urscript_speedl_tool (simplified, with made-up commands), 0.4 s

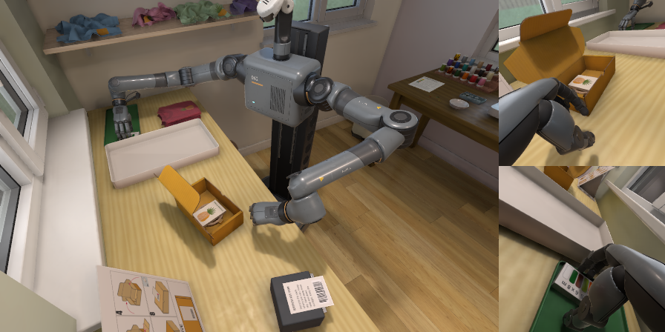R -626 757 1062, 1 99 -11, 20 -11 -97, 70, tips 17 4 124, 28 90 125, 6 90 124, -16 90 121. L 28 703 508, -7 90 42, 100 7 1, 15, tips 17 -24 124, 25 -69 125, 6 -44 75, -13 -40 67. Base. Camera 783, -1 69 73, 100 2 0

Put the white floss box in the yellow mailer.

right: speedl(in_tool([-0.018, -0.043, -0.003, 0.04, 0.00, -0.01]), a=5)
right: rq_move(69)
right: set_thumb([0.000, 0.000, 0.000])
right: set_index([0.000, 0.000, 0.000])
right: set_middle([0.000, 0.000, 0.000])
right: set_ring([0.000, 0.000, 0.000])
left: speedl(in_tool([0.000, 0.000, 0.000, 0.00, 0.00, 0.00]), a=5)
left: rq_move(215)
left: set_thumb([0.000, 0.000, 0.000])
left: set_index([0.000, 0.000, 0.000])
left: set_middle([0.000, 0.000, 0.000])
left: set_ring([0.000, 0.000, 0.000])
set_base([0.000, 0.000, 0.000])
